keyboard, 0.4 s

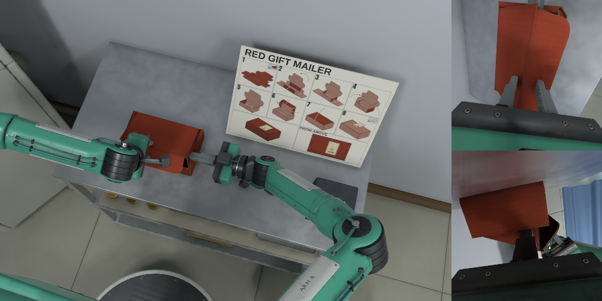R -81 1184 418, -95 17 28, -28 -1 -96, 0. L -212 1143 421, 13 87 47, -24 49 -84, 32. Base. Camera 1263, 1 94 35, 100 -1 0

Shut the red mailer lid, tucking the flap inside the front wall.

L> d1 r4 w5 z5
